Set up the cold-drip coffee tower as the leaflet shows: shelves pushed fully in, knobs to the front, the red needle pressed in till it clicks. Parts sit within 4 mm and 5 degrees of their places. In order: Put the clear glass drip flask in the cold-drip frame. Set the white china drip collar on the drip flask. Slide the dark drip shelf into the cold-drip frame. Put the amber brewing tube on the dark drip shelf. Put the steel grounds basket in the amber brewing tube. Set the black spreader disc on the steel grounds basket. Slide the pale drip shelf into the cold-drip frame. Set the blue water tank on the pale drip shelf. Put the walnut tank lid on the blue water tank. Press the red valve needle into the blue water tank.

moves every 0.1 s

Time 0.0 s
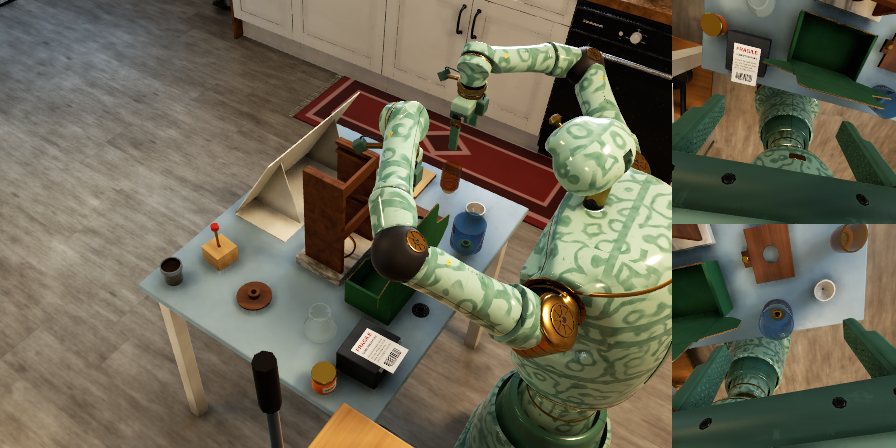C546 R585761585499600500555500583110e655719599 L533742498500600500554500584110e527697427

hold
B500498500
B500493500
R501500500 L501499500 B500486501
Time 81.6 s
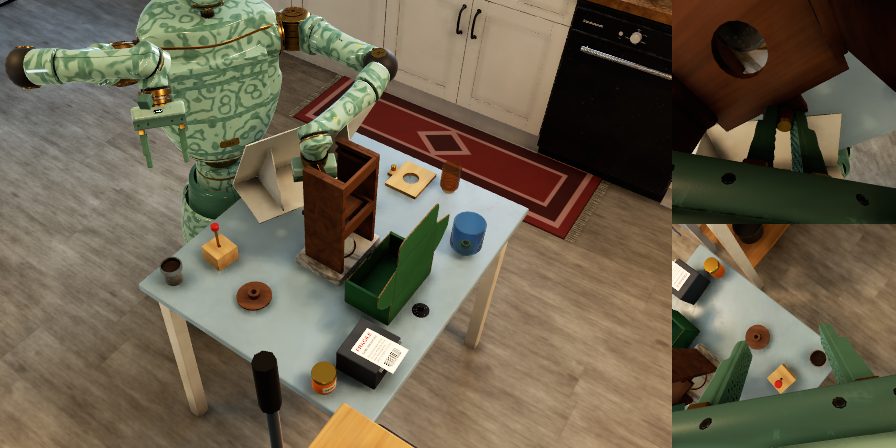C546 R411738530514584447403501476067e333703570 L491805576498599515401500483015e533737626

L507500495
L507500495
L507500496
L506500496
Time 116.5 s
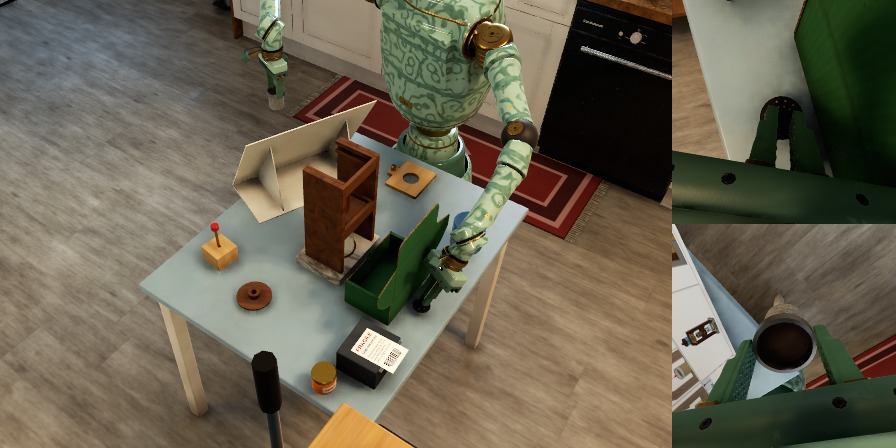C546 R457800693500600500452500588057e461730763 L561838513455587477455500589013e620756579

R515451506 L509461511
R516448506 L514460517
R516447507 L518457522
R515447507 L521456525
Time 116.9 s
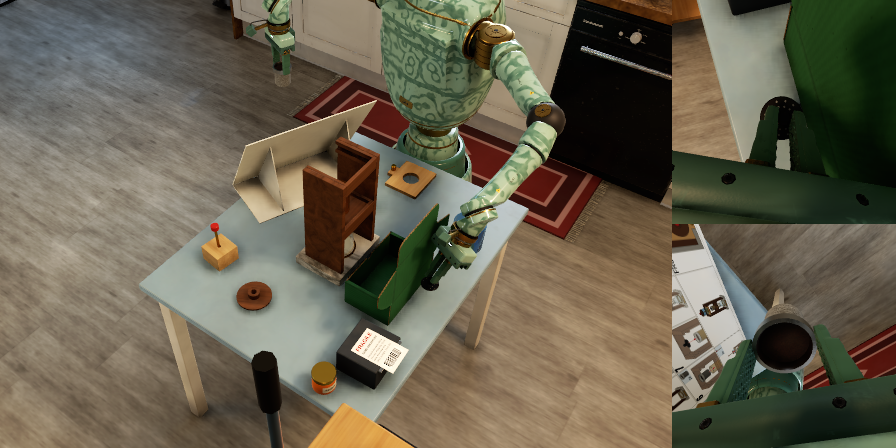C546 R463779695500600500452500588057e464721768 L566822519455586477454500589013e635745580

R515447507 L522455527
R516447506 L522455528
R515450506 L522456528
R514453506 L523456527
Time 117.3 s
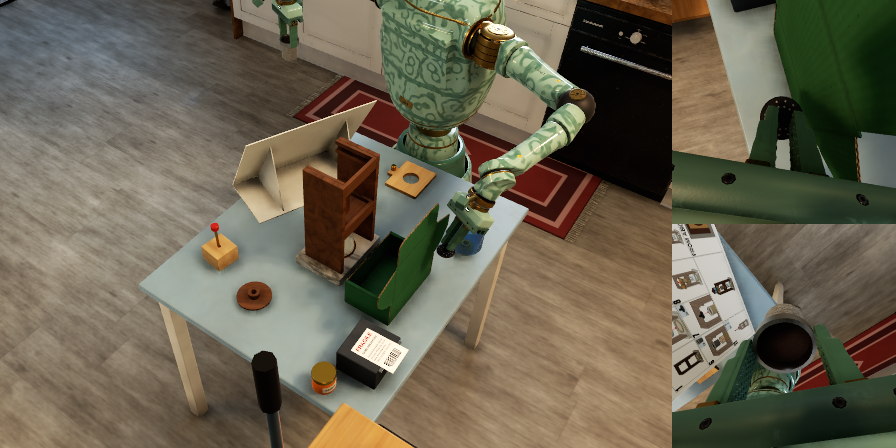C546 R470758698500600500452500588057e467712770 L575803530455586477454500589013e654741588

R511463505 L523456527
R507475503 L522456527
R503488501 L522456527
L522456527e521505519
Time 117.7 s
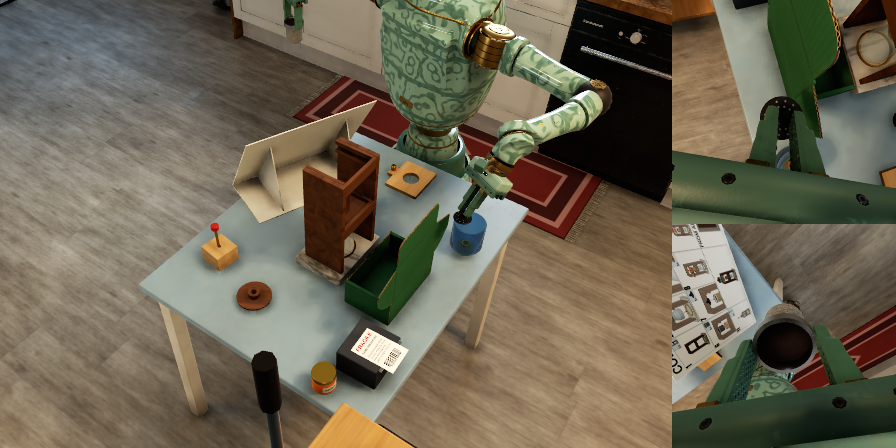C546 R473747700500600500452500588057e470707770 L585785541455586477454500589013e667741597

L522455528e517507518
L522455527e513506515
L522456527
L522456528
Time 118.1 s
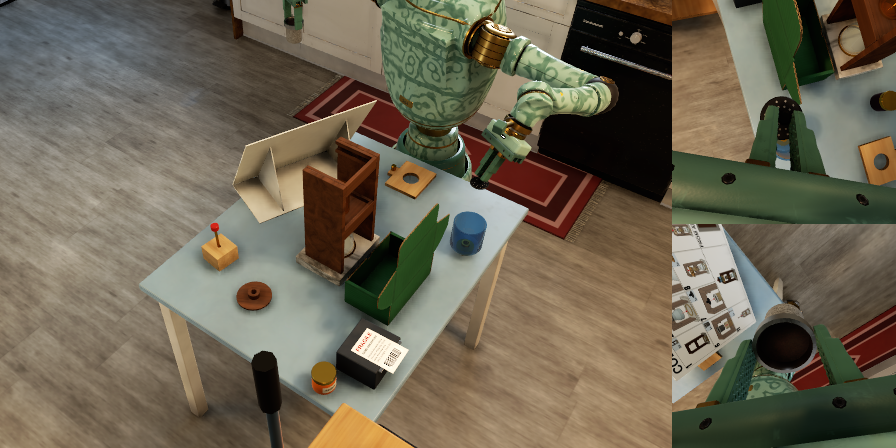C546 R473747699500600500452500588057e470706770 L594766553455586477454500589013e673744605

L520456529
L516456529
R501499501 L504457530
L490460532
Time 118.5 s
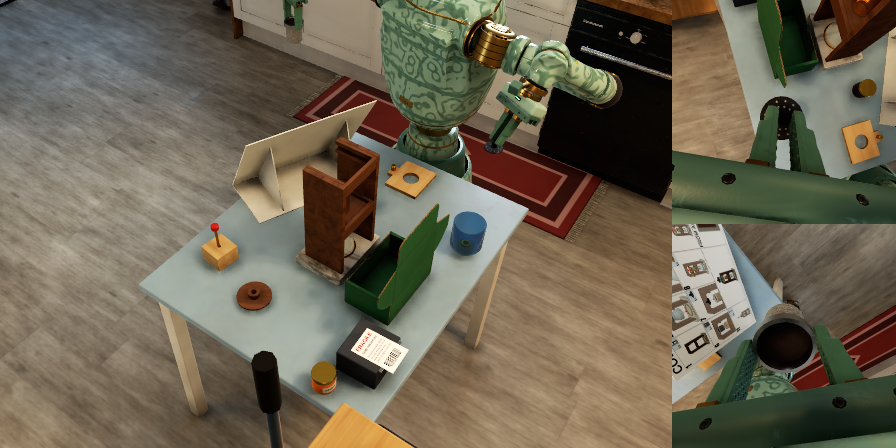C546 R473747700500600500452500588057e470706770 L600748565455586477454500589013e675742607

L472471529e480488476
L457482524
L449491518
L446496515
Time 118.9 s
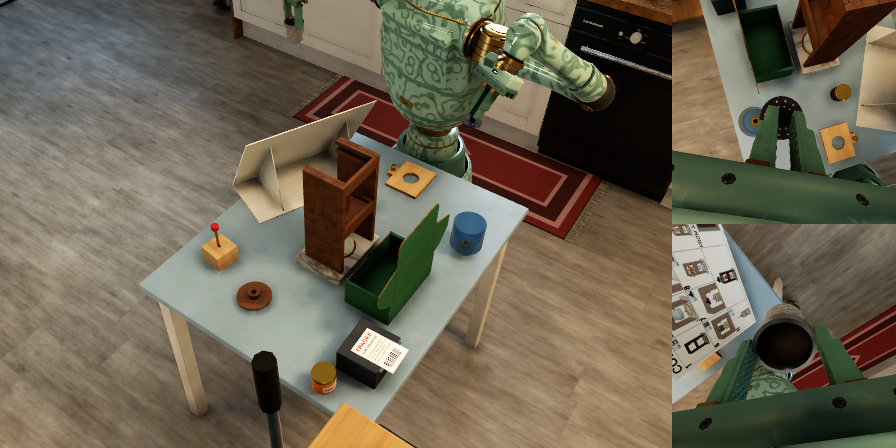C546 R473747700500600500452500588057e470706770 L584739575456587477454500589013e664736595

L446499514500501501500
L446499515
L446499514
L446499514
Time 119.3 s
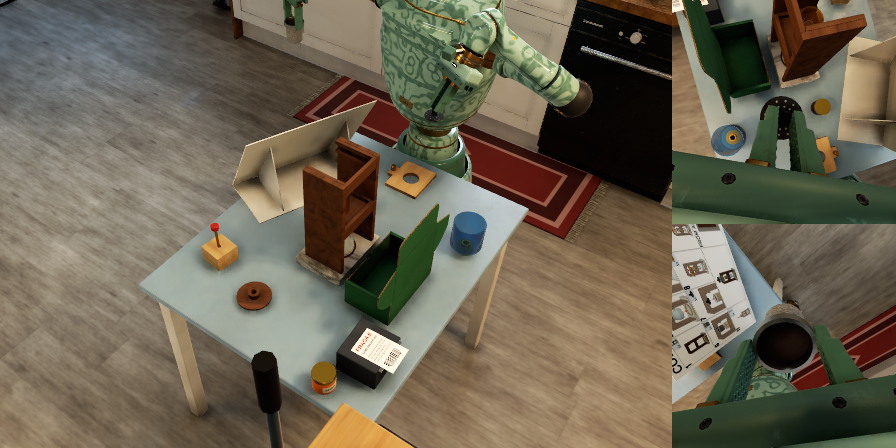C546 R473747700500600500452500588057e470706770 L561739581456587477454500589013e644732583

L446500514
L446499514
L448499513
L452499512
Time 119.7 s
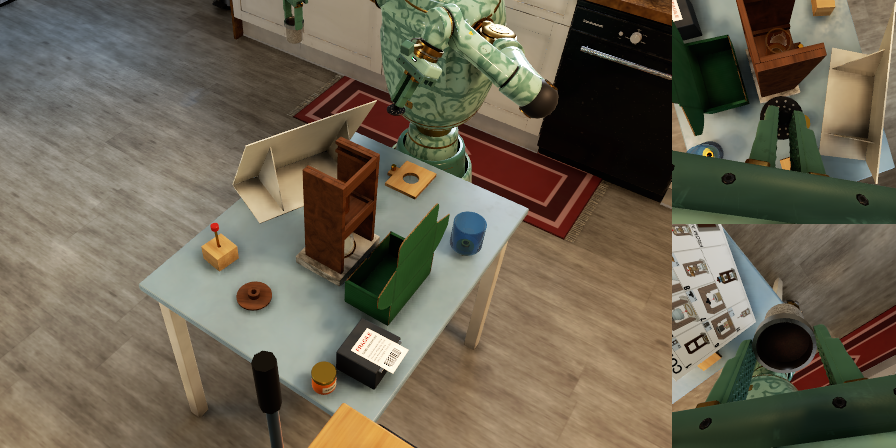C546 R473747700500600500452500588057e470706770 L539739586456587477454500589013e621728578

L463499509
L475499506
L488499503
L497500501500500500500
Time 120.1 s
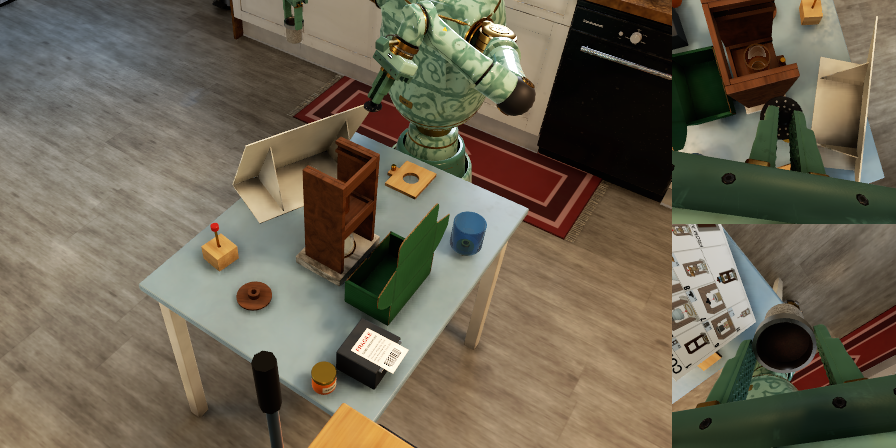C546 R473747700500600500452500588057e470706770 L527739589455586477454500589013e610726578

hold
hold
hold
hold
L501499500
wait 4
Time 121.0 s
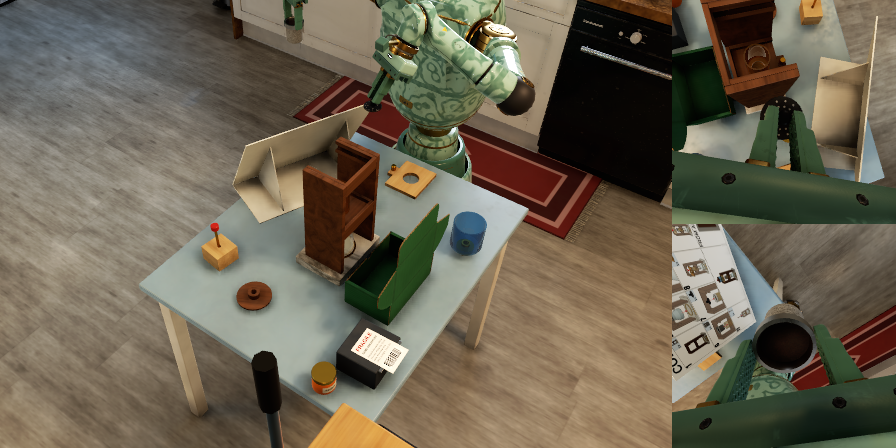C546 R473747700500600500452500588057e470707770 L527739589455587477455500589013e610726578

B499497504
B498493509
B497489514
B495485518
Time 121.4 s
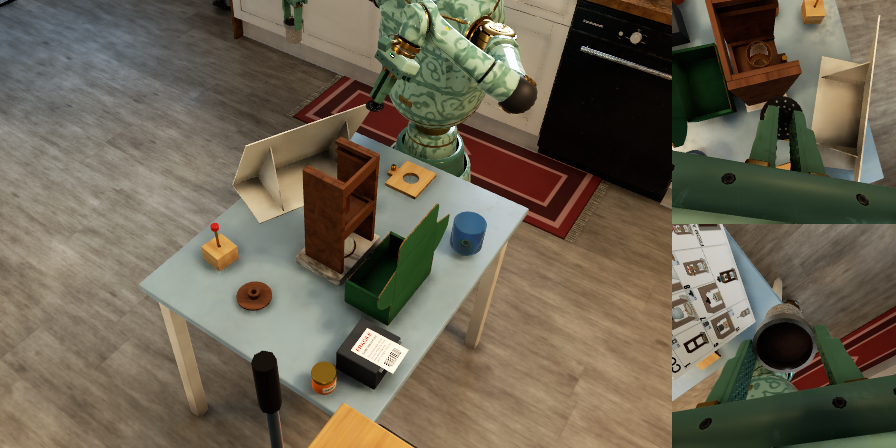C546 R473747699500600500450500587057e467707770 L529739590456587476452500588013e612726581

B494481523
B494477528
B493474533
L500500501 B491471537
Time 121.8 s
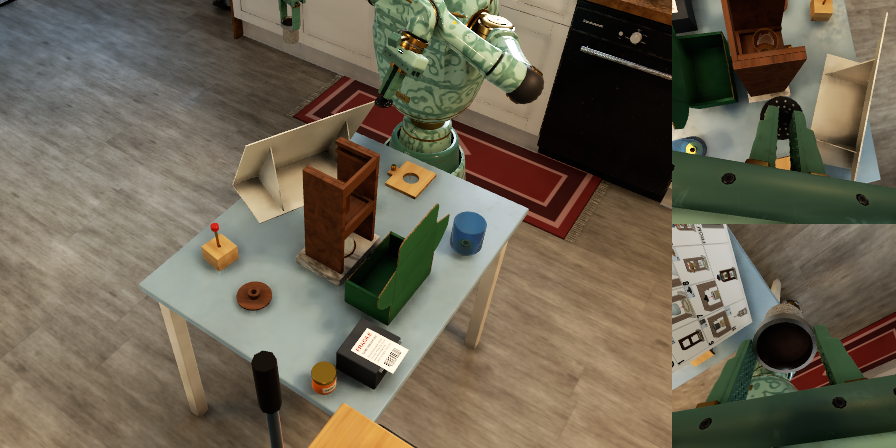C546 R470747699500600500443500582057e460706768 L535739594458587473446500584013e619726592

B491467541
B490464545
B489461549
B489458552
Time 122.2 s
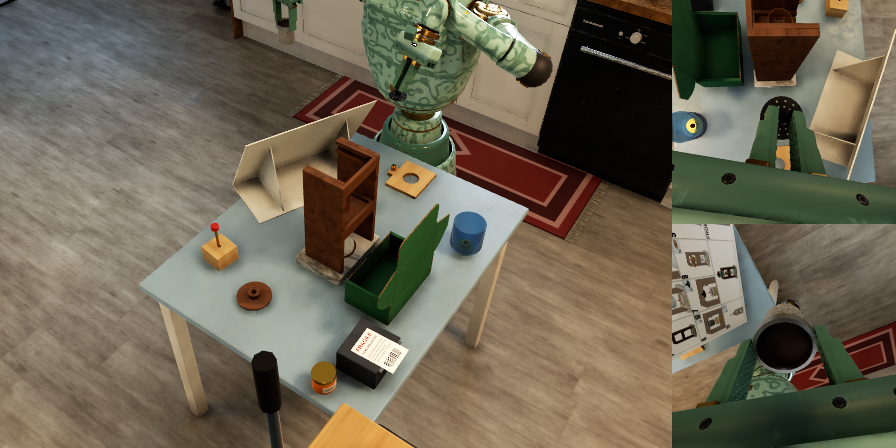C546 R467747697500600500433500574057e447707765 L545739602462587468435500576013e628726610

B489455555
B488453558
B487451561
B487449564
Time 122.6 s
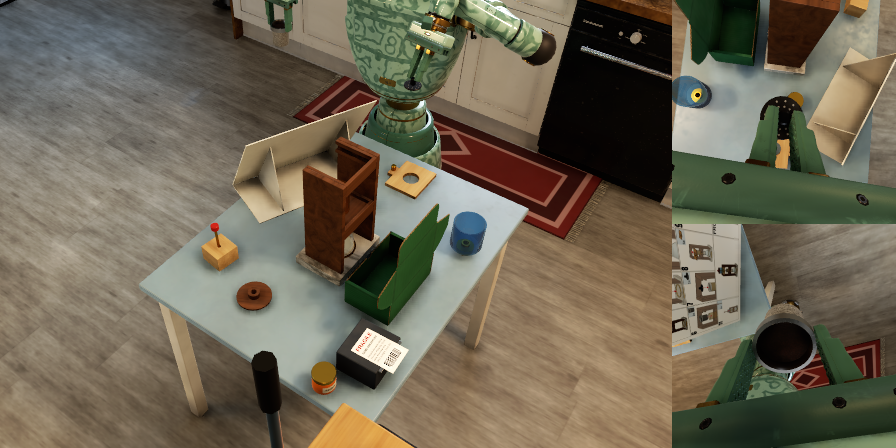C546 R463747695500600500421500562057e432707758 L556739614468587462423500564013e636726636

B486447565
B486446567
B486445569
B486443570
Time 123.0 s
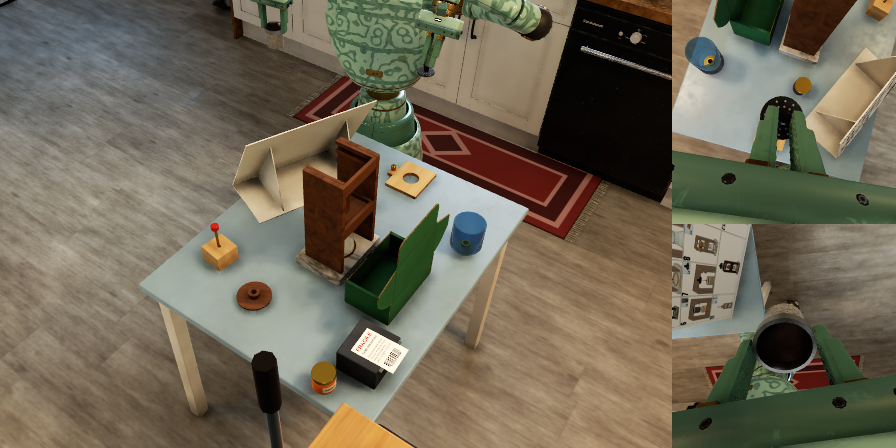C546 R459747691500600500411500545057e416706747 L566739630476586456412500548013e641726667

B486443570
B486443571
B486442571
B486443570
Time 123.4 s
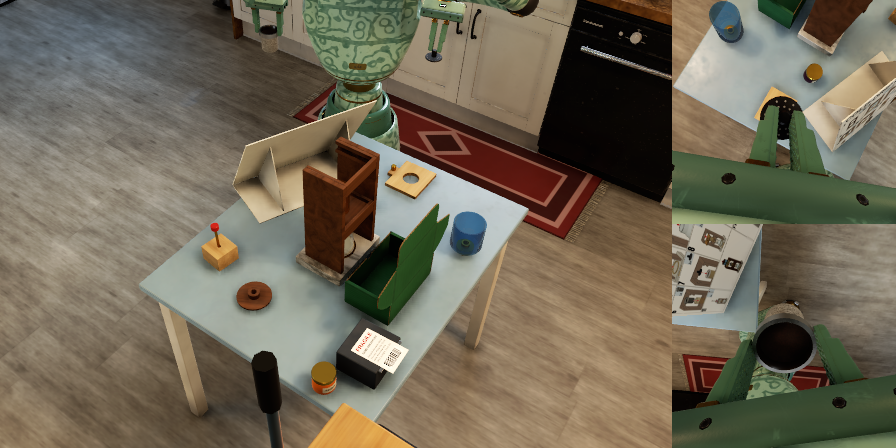C546 R456747686500600500403500526057e402707732 L573739649486586452404500528013e638726701

B486444570
B486444569
B486445568
B486446566
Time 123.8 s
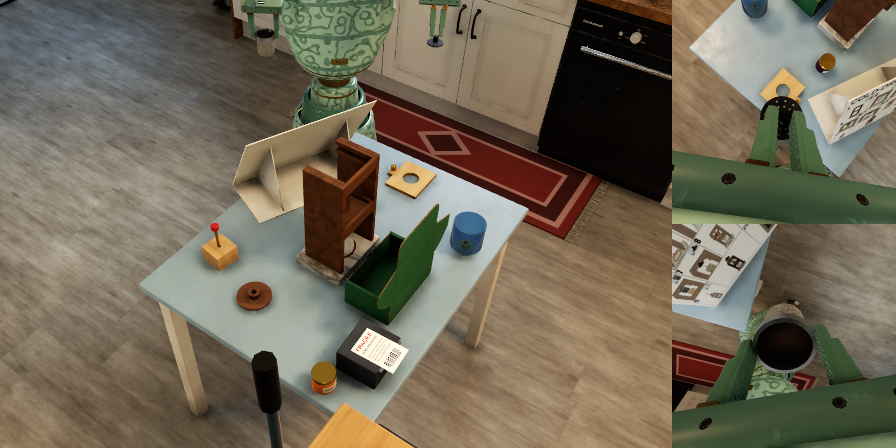C546 R453747681500600500400500506057e391706714 L575739668496586450400500509013e629726732

B486448564
B487451562
B488453559
B488454556
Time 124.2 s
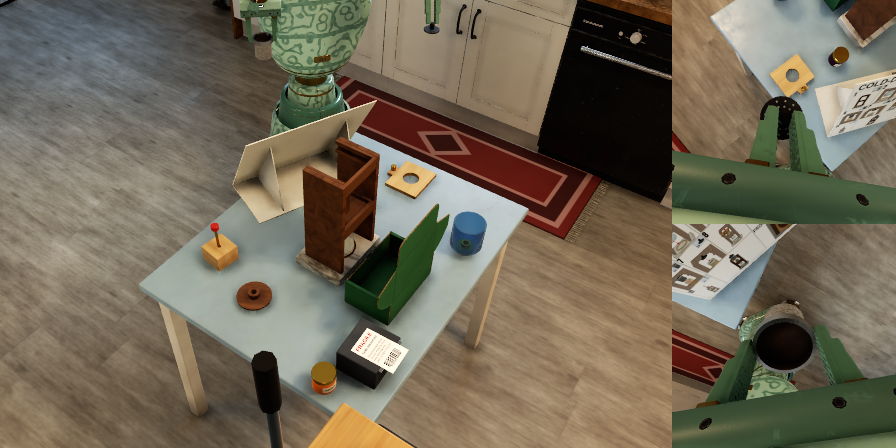C546 R452747676500600500401500487057e385707698 L574739685505586450400500490013e615726758

B489456554
B489460550
B490463546
B491466542
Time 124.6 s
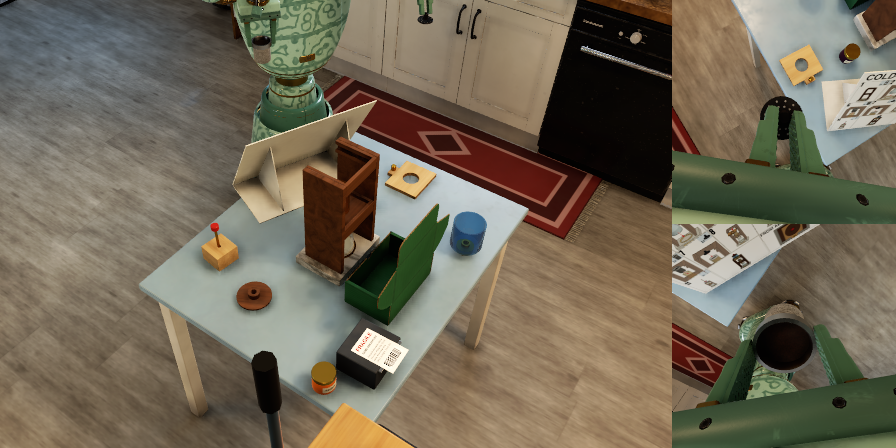C546 R452747671500600500404500473057e382707683 L571739699512587451403500476013e601726777

B492469538
B492473534
B493477530
B494480525
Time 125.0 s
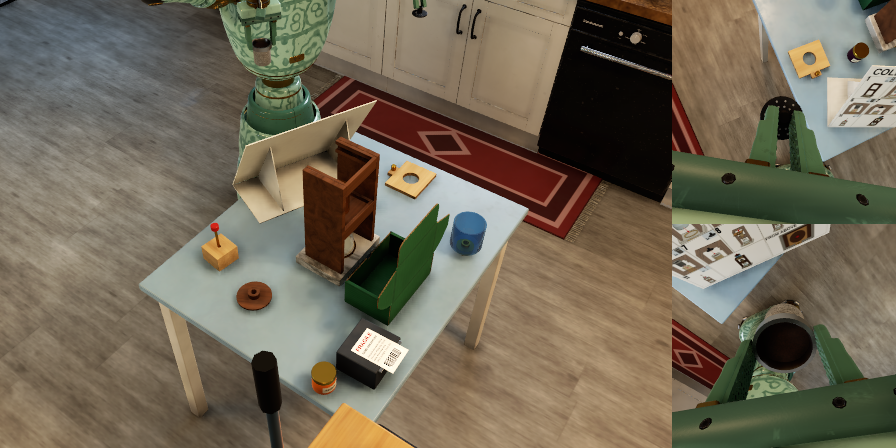C546 R452747668500600500407500463057e382707673 L568739708517587453406500466013e590726789

B495484520
B496487515
B497491511
hold
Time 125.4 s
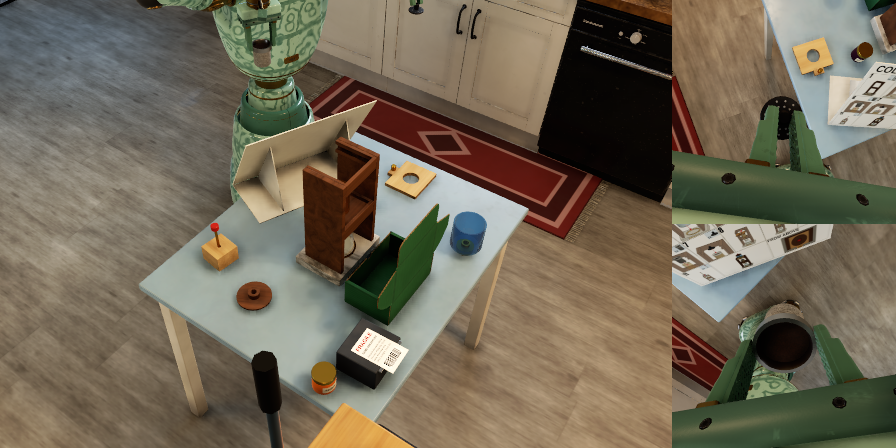C546 R452747667500600500409500458057e382707668 L566739712519587454408500461013e584726794

B501498502
B503494503
B505488505
B508482507
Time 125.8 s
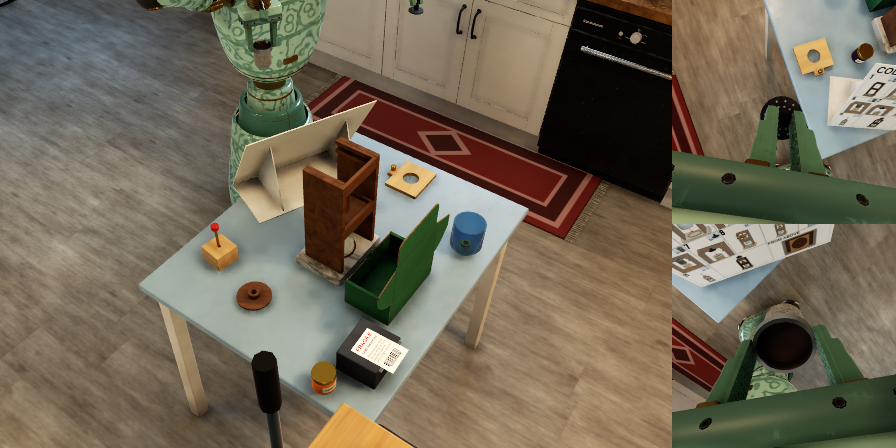C546 R452747665500600500409500457057e381706665 L566739712520586454408500460013e582726793

B511476510
B514470513
B517464515
B519459517
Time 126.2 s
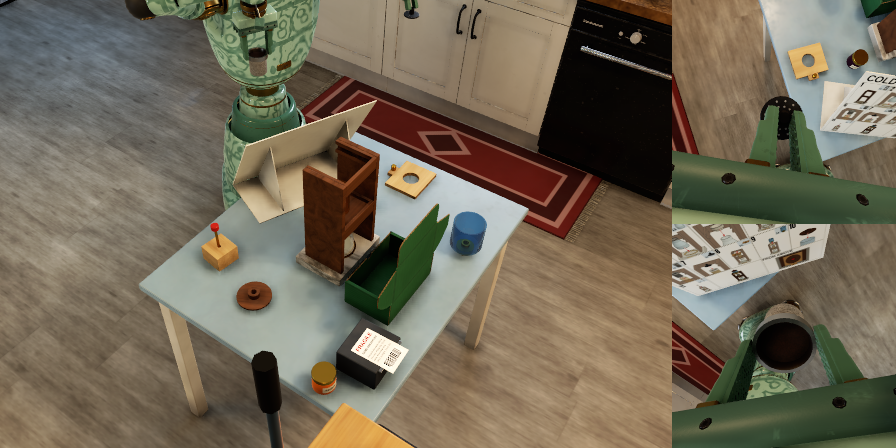C546 R450746653500600500411500454057e379707651 L561739704521586455410500457013e575726786

B521454519
B523451520
B525447522
B526445523
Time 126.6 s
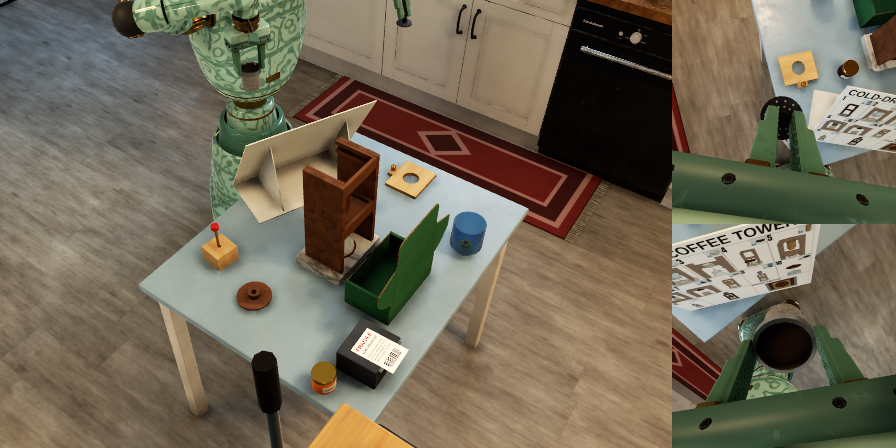C546 R446747634500600500414500449057e376707628 L555739691524586456412500452013e564726774

B527443523
B528442523
B528441524
B528442525
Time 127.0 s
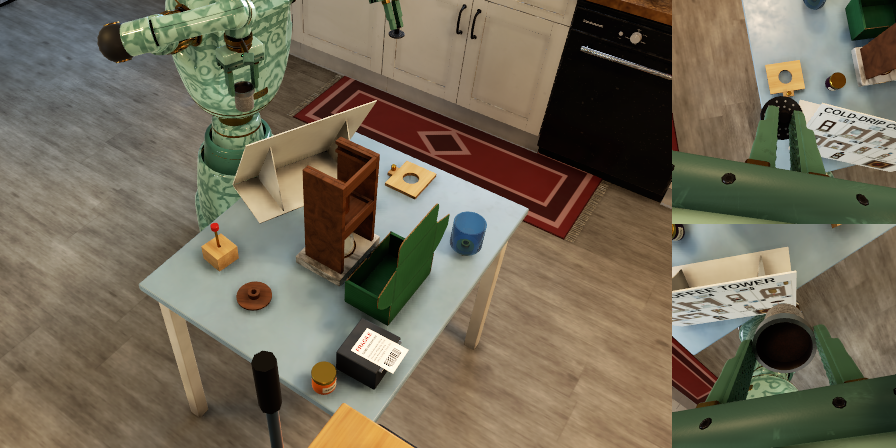C546 R444747611500600500418500443057e374707600 L548739675527587458416500446013e551726759

B527443524
B526445523
B525447522
B523450521
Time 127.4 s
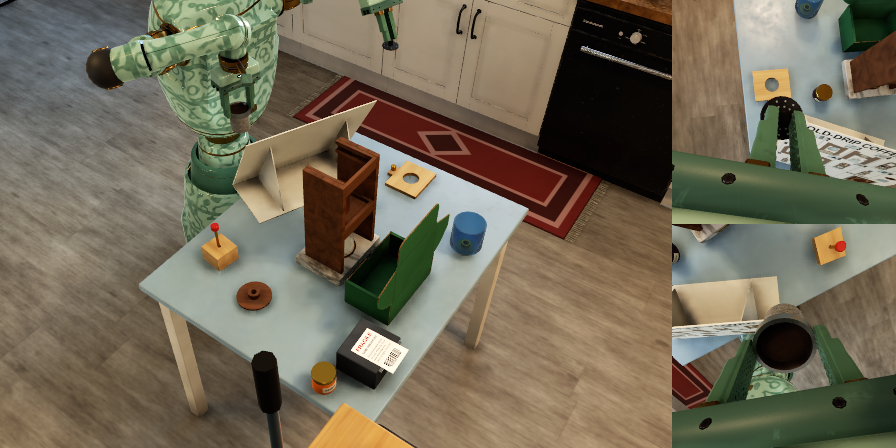C546 R443747588500600500422500438057e374707573 L543739660530587460420500440013e540726743

B521454519
B520458517
R500499501 B517463515
B514469513
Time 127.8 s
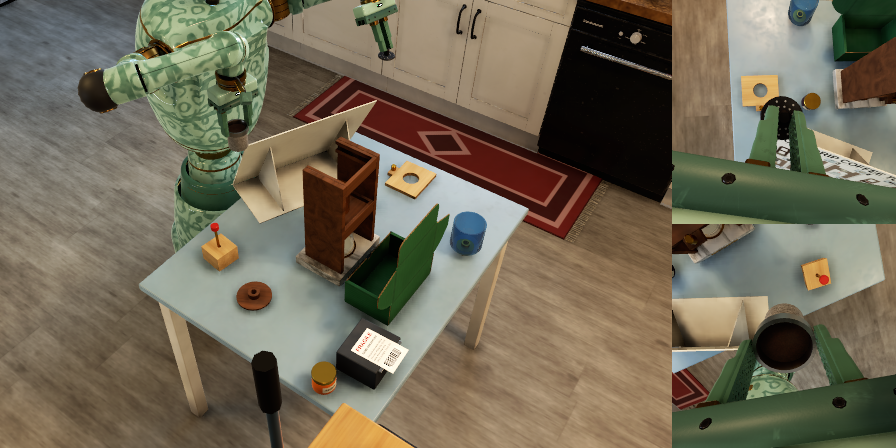C546 R444747571500600500425500434057e376707552 L539739648532587462423500436013e532726731

B512475510
B509480508
B506487506
B503494503
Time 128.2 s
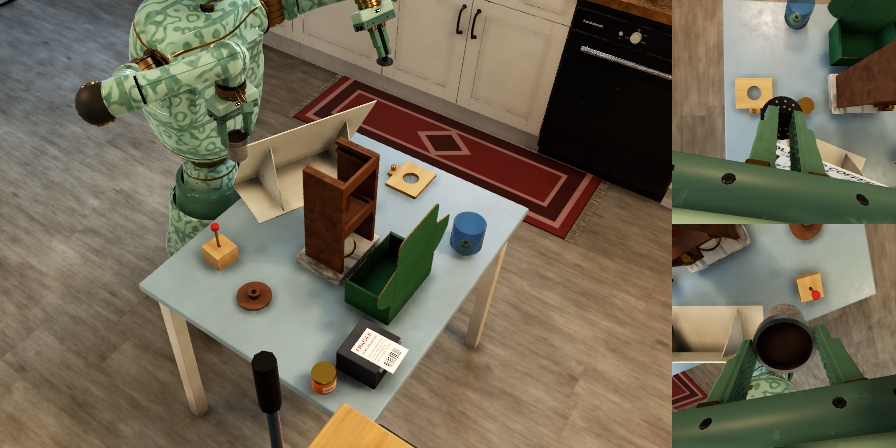C546 R444747563500600501427500432057e377707542 L538739642533587462425500434013e529726725

hold
hold
hold
hold
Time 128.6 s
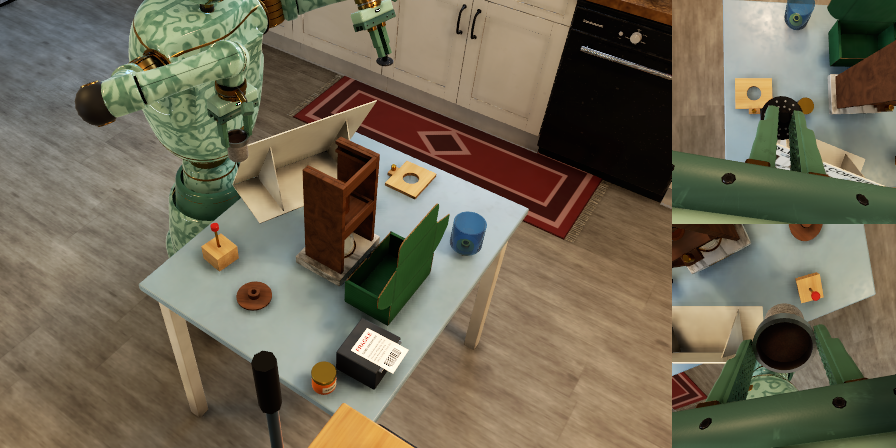C546 R444747563500600500427500432057e377707542 L538739642533587462425500434013e529726725

R507502503500502500500
R517504507500504500500
R531508511500506500500
R541511514500509500500
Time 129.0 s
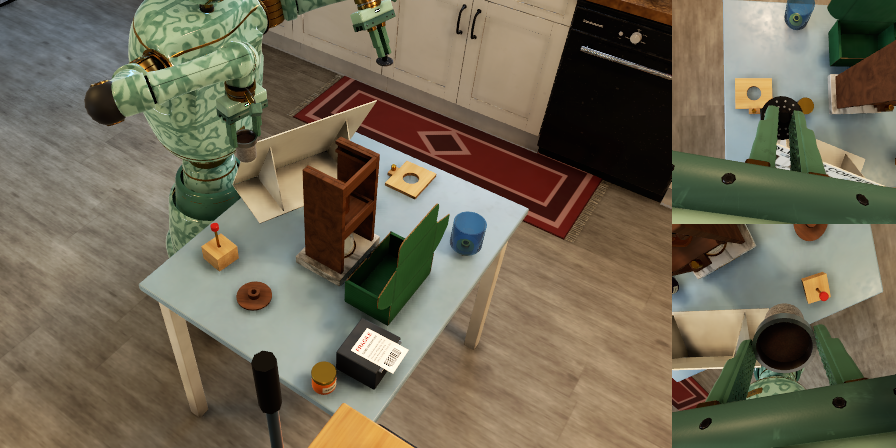C546 R451749565499600500423500436057e384706542 L538739642533587462425500434013e529726725

R548513516500510500500
R551514517500511499500
R551515517500511499500
R551515515500511499500
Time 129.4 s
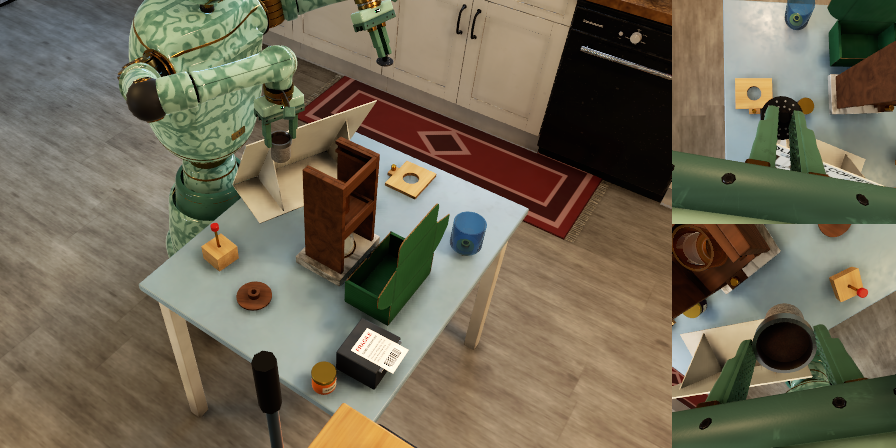C546 R472755571498600501414499449057e406707546 L538739642533587462425500434013e529726725

R550516508500509499500
R548516500500507498500
R543516491500505498500
R537515485
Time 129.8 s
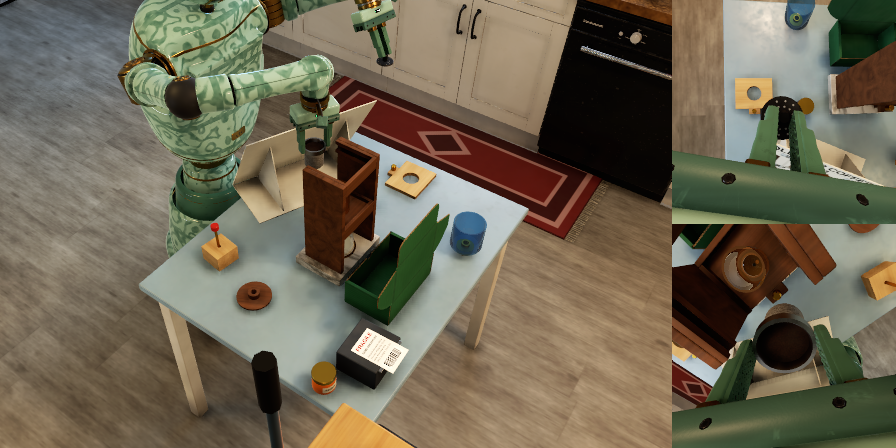C546 R492761572499600501409500458057e423711553 L538739642533587462425500434013e529726725

R533515480499501499500
R531515479
R525512482
R518508486
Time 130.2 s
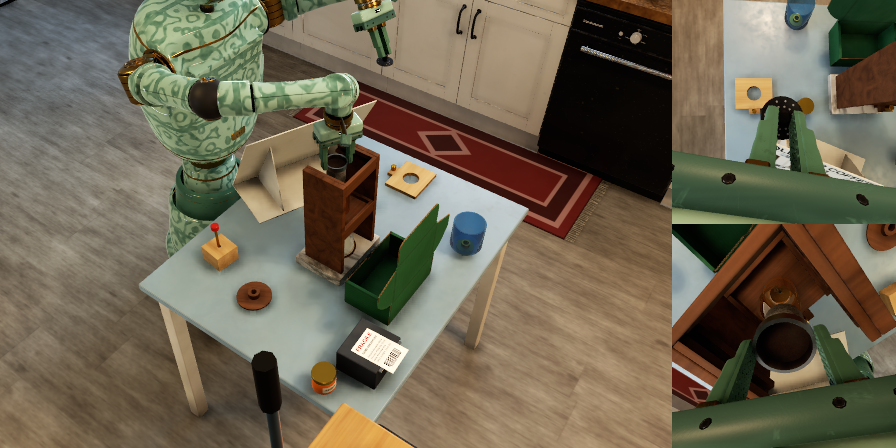C546 R505768564499600501409500459057e434716560 L538739642533587462425500434013e529726725

R509503492
hold
hold
R500499500
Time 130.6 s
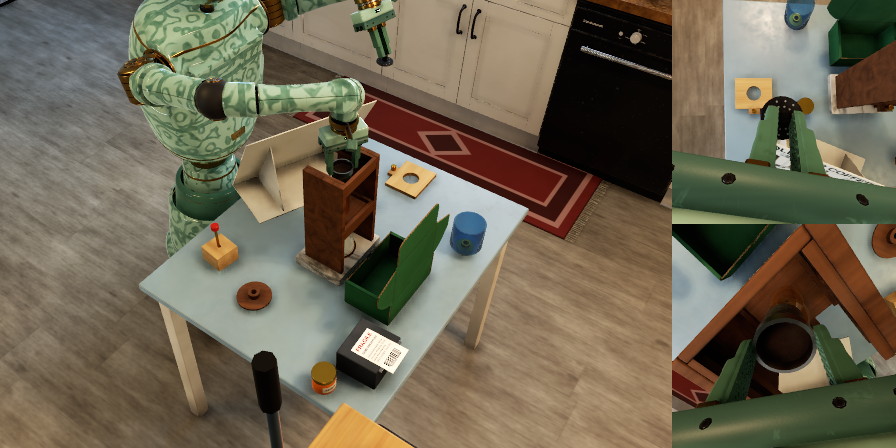C546 R508769562500600501409500459057e436717561 L538739642533587462425500434013e529726725

R500499500
hold
hold
R498500500
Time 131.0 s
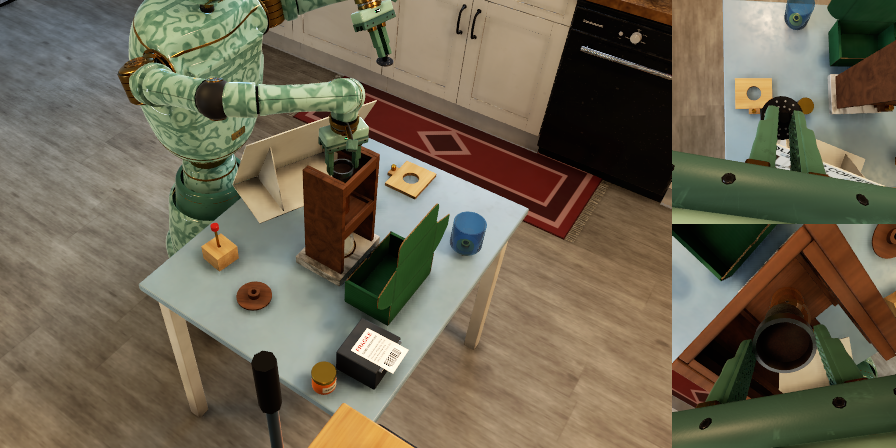C546 R508769562500600501409500459057e436717562 L538739642533587462425500434013e529726725

R496502501
R496504501500500499500
R497504500
R498505500
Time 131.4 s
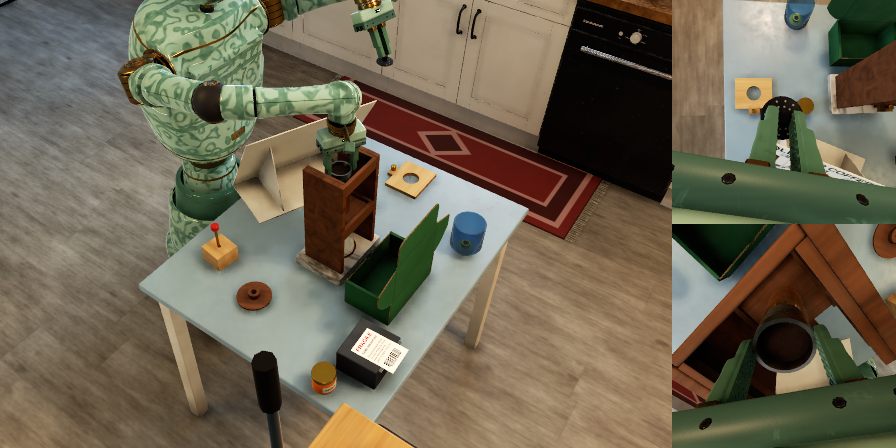C546 R507771562501600501409501459057e434718560 L538739642533587462425500434013e529726725

R499505500
R500505500
R500505500
R499505501
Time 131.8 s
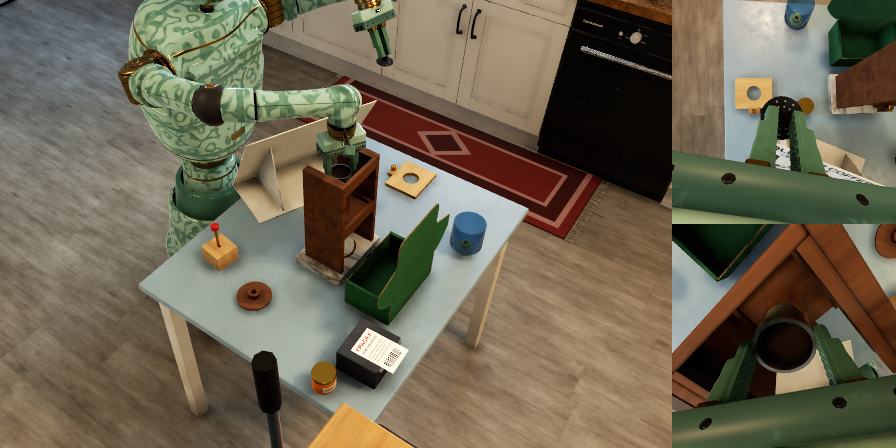C546 R507773562500600501409501459057e434719559 L538739642533587462425500434013e529726725

R499505501
R500505500
R500505500
R500504500
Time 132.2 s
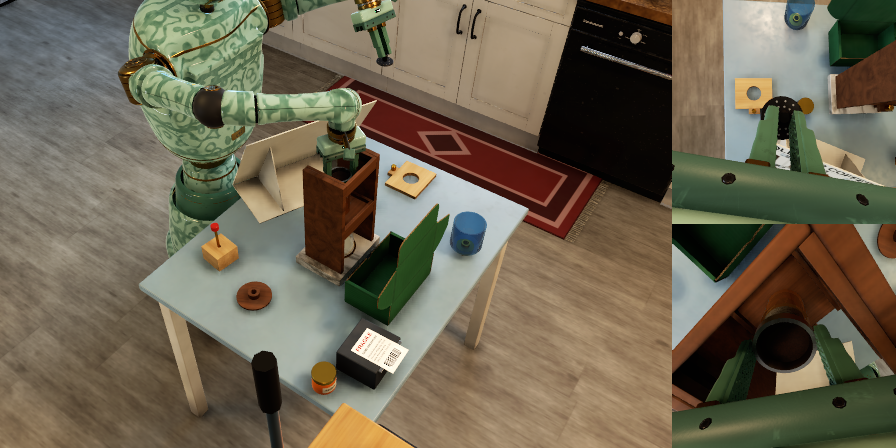C546 R507776562500600501409501459057e434721559 L538739642533587462425500434013e529726725

R499504500
R499505500
R499505500
R500505501
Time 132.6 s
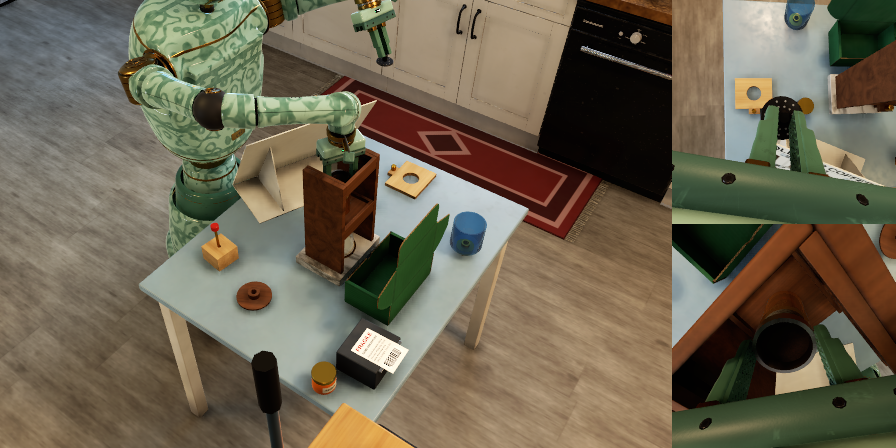C546 R507778562501600501409501459057e434722558 L538739642533587462425500434013e529726725

R500505501
R500505501
R499505500
R499505500
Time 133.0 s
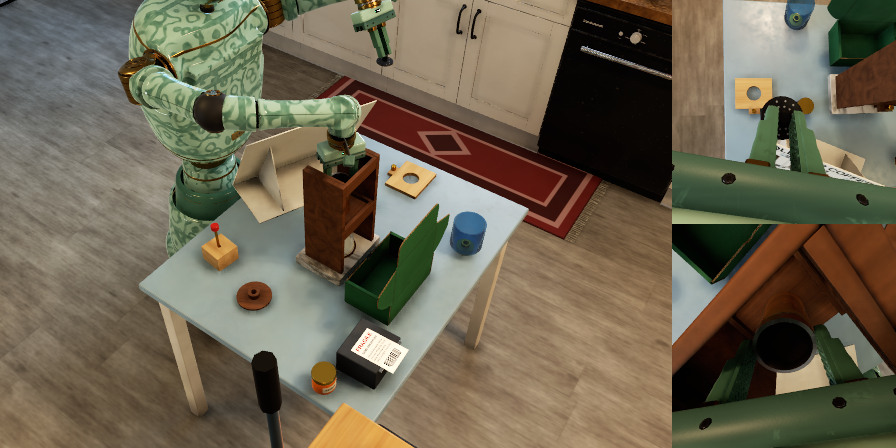C546 R507781562501600500409501459057e434723558 L538739642533587462425500434013e529726725

R499505500
R500505500
R500505500
R499505501
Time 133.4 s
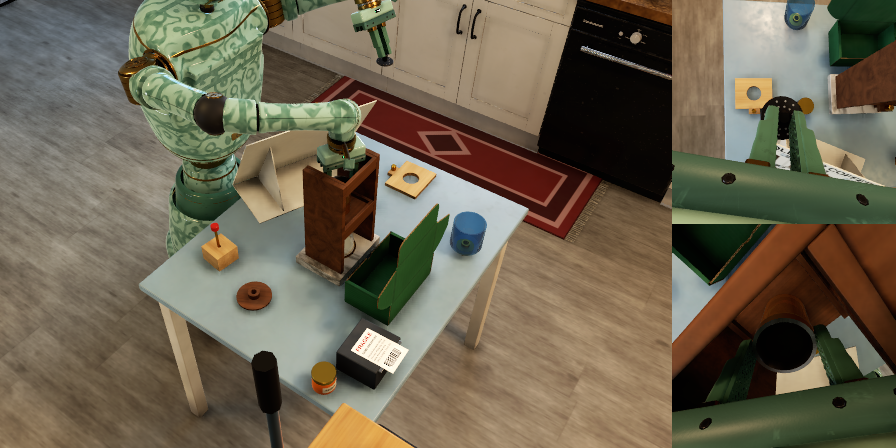C546 R507783562501600501409501459057e434725558 L538739642533587462425500434013e529726725

R499504501
hold
R500500500
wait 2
R500501500500500500515
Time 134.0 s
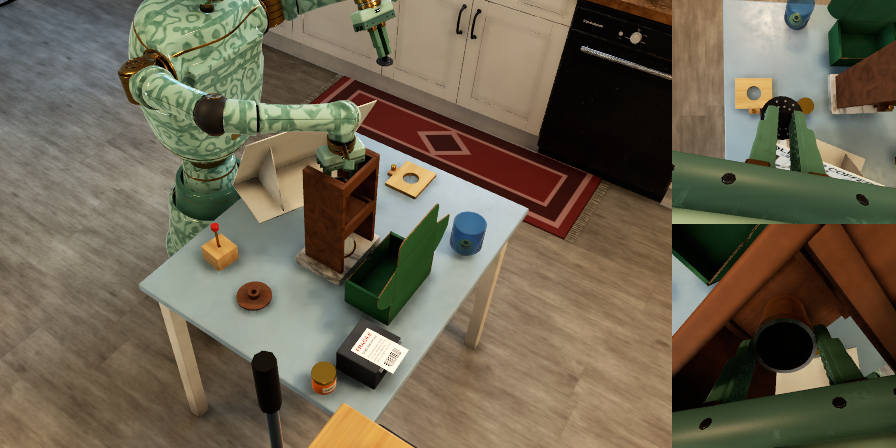C546 R507784562500600500409501459057e434725558 L538739642533587462425500434013e529726725

hold
hold
hold
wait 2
R500493500 L495502495
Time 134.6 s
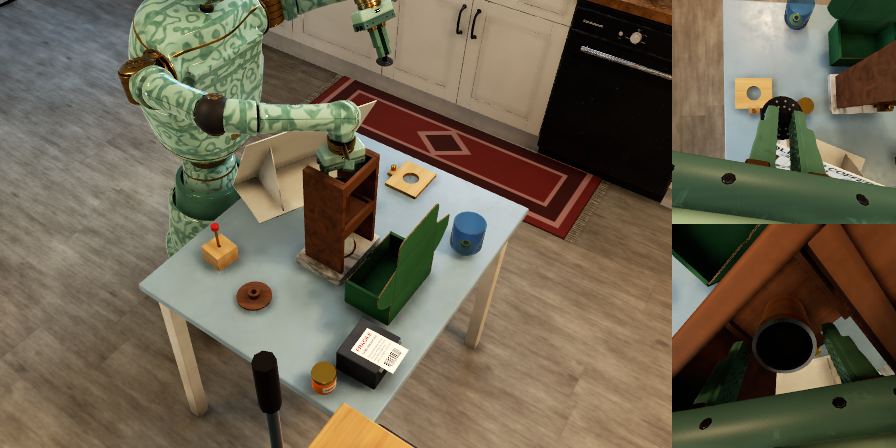C546 R507784562500600500409500459072e435725558 L538739642533587462425500434013e529726725

R500484500 L490505487500499500500
R499472500 L482508477500498500500
R499464500 L476511470500497500500
R499457500 L472514465500497500500
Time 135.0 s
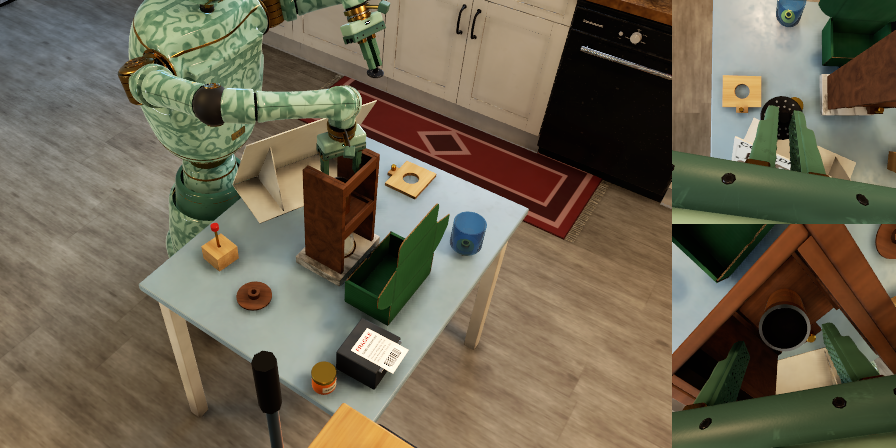C546 R507771562501600500409501459072e434719559 L530744632534587464427500431013e530724717

R497456500 L470515462500496500500
R487461498 L469515461500496500500e498495454
R474468494 L469515460499497500500
R461479490 L469515460499497500500
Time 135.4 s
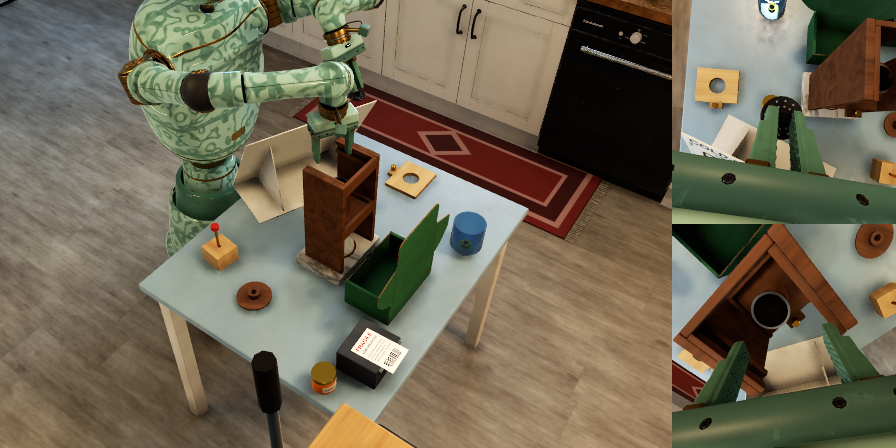C546 R500756560501600500409501459072e429710559 L517750615536587466431500428013e529722698

R452487489 L469515461500497500500
R447492489 L469515461500497500500e486499453
R446493489 L469515461499496500500e483502453
R446494489 L469516461499496500500
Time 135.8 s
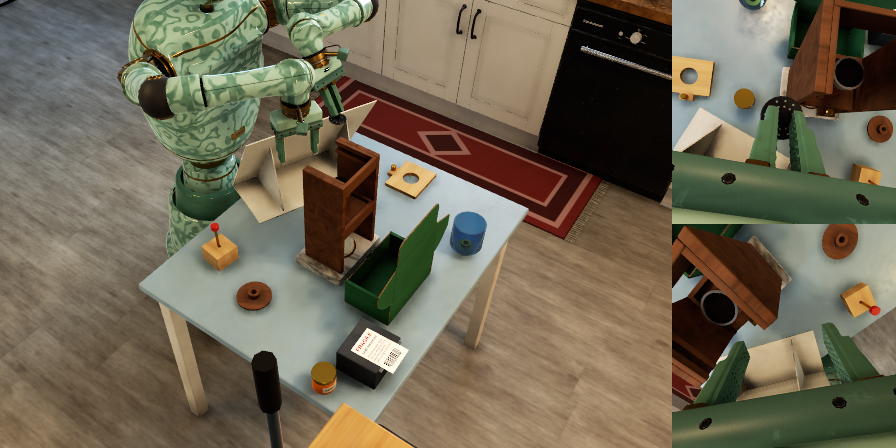C546 R478753556501600500409501459072e409706548 L505757598538587468436500424013e522721678

R446494489 L469516461499497500500
R446494489 L471516460500497500500
R447493489 L474516460500497501500
R447493489 L485517460499497500500e475518464
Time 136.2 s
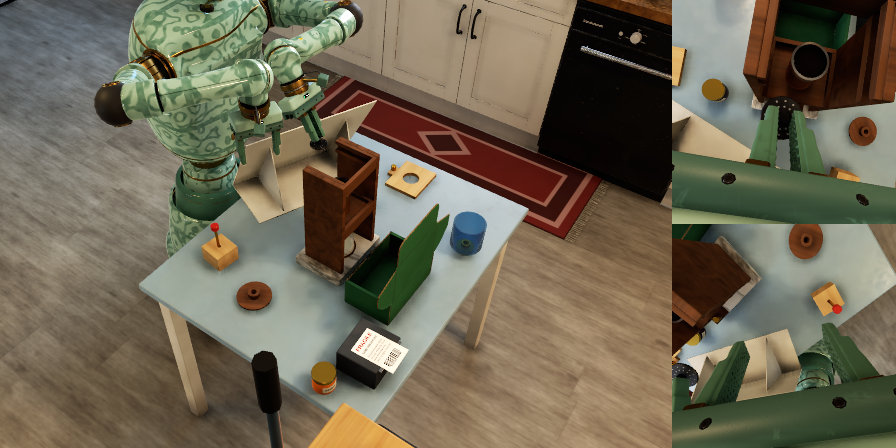C546 R456750551502600500409501459072e387707542 L493764581540587471439501420013e511722660

R447494489 L498518462499498500500e480523472
R447494489 L512518467
R447493489500500502500 L522516473499500500500
R449493490 L528514477
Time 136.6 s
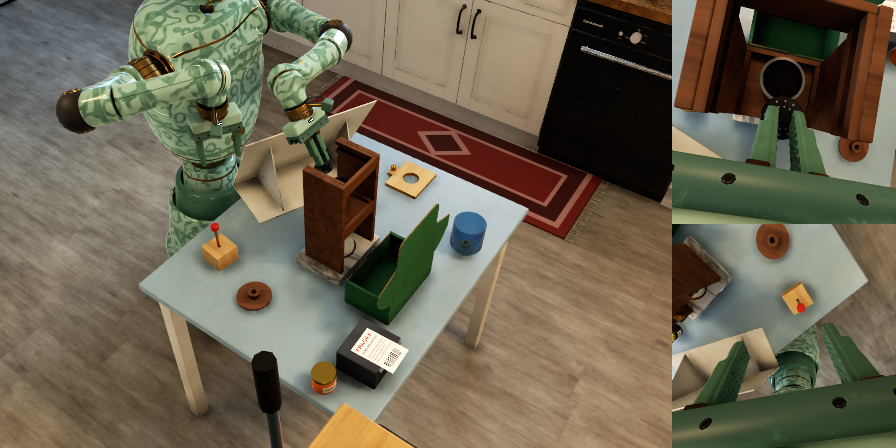C546 R434748547501600500409501459072e366711541 L498772568540587471441501419013e504730650

R454494491 L529513480
R464496493 L524510484
R476498495 L518507488
R488499498 L511503494
